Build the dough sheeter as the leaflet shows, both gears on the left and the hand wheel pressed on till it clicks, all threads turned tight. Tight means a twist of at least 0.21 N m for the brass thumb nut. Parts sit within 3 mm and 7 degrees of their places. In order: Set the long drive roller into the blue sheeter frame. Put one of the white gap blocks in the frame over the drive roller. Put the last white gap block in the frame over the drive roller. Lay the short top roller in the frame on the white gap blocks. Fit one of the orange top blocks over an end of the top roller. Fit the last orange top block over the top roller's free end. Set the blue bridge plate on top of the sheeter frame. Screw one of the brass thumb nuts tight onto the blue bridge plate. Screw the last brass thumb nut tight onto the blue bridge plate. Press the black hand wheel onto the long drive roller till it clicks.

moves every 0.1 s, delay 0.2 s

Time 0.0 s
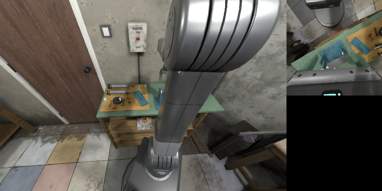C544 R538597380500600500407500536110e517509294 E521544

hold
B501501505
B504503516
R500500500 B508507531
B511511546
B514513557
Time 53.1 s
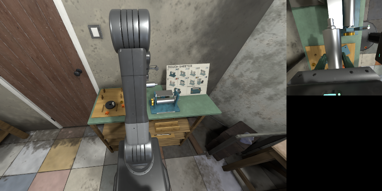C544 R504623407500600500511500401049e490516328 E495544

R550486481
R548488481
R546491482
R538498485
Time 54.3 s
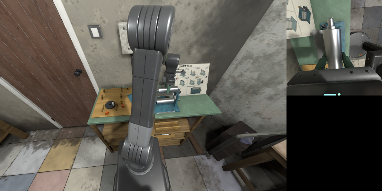C544 R540623393500600500511500401049e501515324 E495544

hold
hold
R498497499
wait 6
R499504499500499500500
R498511498
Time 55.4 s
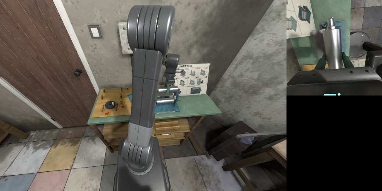C544 R540623393500600500510500401049e501515324 E495544

R498513498
R498512498
R499510498
R499509499
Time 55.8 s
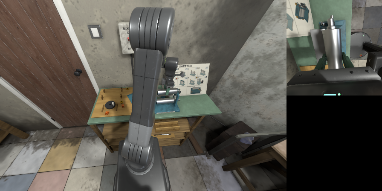C544 R539630392500600500511500401049e502516328 E495544

R499509499
R499510498
R498513498
R498513499
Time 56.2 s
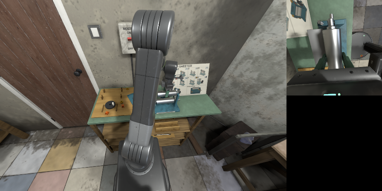C544 R540635392500600500511500401049e503518331 E495544

R498511499
R499507498
R499503498
hold
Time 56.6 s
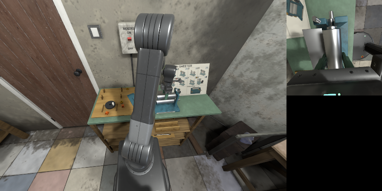C544 R540641392500600500511500401049e504519334 E495544

hold
hold
R498499499500500501510
R498499499500500501509
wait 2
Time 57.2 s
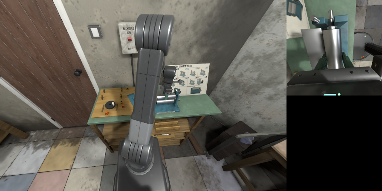C544 R540642393501600500511500401051e504519335 E495544

hold
hold
R500495499
R500488499
R497478498
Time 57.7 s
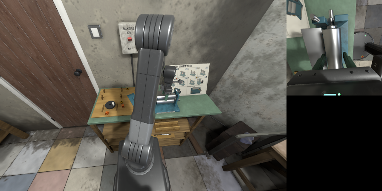C544 R540642392500600500511500401058e504519335 E495544

R493469498500501500500
R485466499500506500500
R476470499500512500500
R469477498500516500500
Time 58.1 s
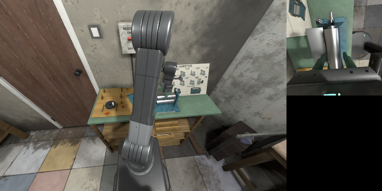C544 R538631392500600500509500400058e501516327 E495544

R465483497500516500500
R464490498500516500500
R463497498500517500500
R463504498500517500500
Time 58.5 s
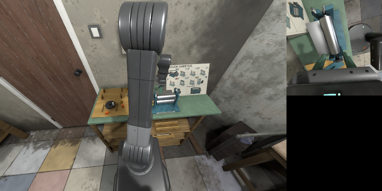C544 R522621392501600500483500401058e495513319 E495544

R464510498500516501500
R465515499500516501480
R465517499500517501500
R464518498500517500500
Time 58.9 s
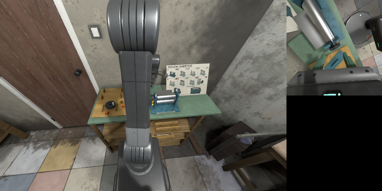C544 R508624391500600500461500408058e490513318 E495544

R463518498500517500500
R462518498500517501500
R463518498501518501500
R463518498501518501500
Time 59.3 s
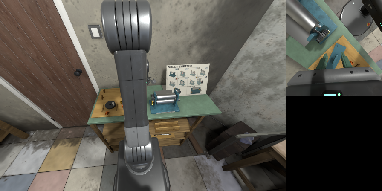C544 R492633391501600499439500421038e485514322 E495544

R463518498500517501500
R462518498500517500500
R462518498500518500500
R463518498500517501500
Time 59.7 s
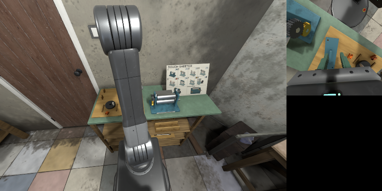C544 R473642390501600500418501443038e478516327 E495544

R465517498500516501500
R469514498500515501500
R474512499501513501500
R481509499501509501500
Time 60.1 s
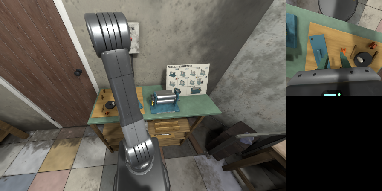C544 R460649390501600500407500463038e469519332 E495544

R487506499500506500500
R493503499500504500500
hold
hold
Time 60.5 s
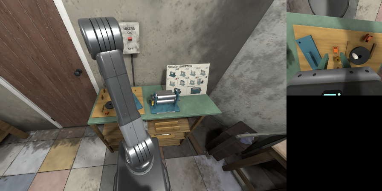C544 R452653389501600500403501475038e465521334 E495544

hold
hold
hold
R502500499
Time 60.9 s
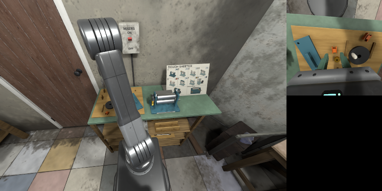C544 R451653389500600500403500476038e465521334 E495544

hold
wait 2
R500507499
R500515499500501500500
R500521499
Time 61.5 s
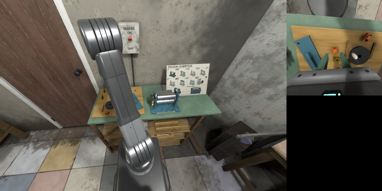C544 R452653390500600500403500476038e465522335 E495544

R501523499500501500500
R501520499
R501513499
R500506499
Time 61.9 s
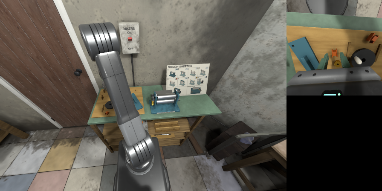C544 R452663389500600500403500477038e461526341 E495544

hold
hold
hold
R501500499500500501462
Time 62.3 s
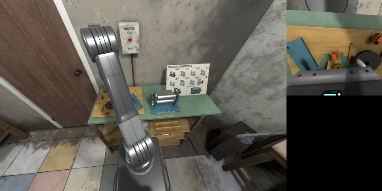C544 R452665389500600500403500477038e460527343 E495544

hold
hold
hold
hold
hold
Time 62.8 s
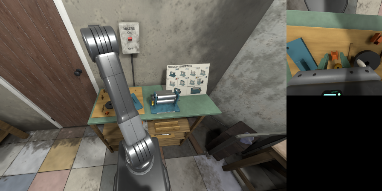C544 R452666389500600500403500477031e460527343 E495544

hold
hold
R501494500
R501486500
R508478499
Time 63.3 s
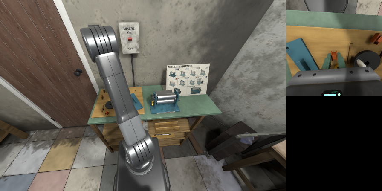C544 R452665389500600500403500477020e461527342 E495544

R520472500500501500500
R532470501
R541472501500501499500
R546473501500502499500
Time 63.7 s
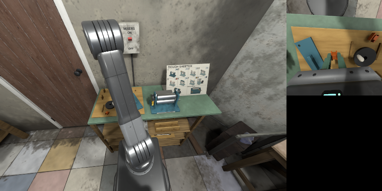C544 R462652390499600500402499478020e469521335 E495544

R547473502
R547473502500501500500
R546473502500502499500
R547474502
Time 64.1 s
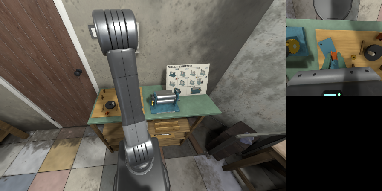C544 R480642391499600500402499480020e481516327 E495544

R547474502500501499500
R546473502500502500500
R546473502
R547475502500501499500
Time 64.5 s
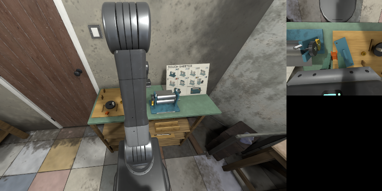C544 R500630392499600500402499482020e489513320 E495544

R548476502500501499500
R549480502500502499500
R551487503
R552494503499502499500
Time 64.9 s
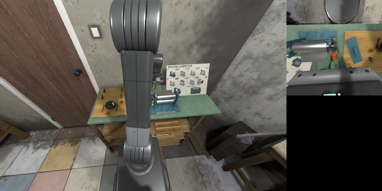C544 R521620393499600500401499484020e494513318 E495544

R553498502
R552500503500502500500
R551501502
R546501502500501499500
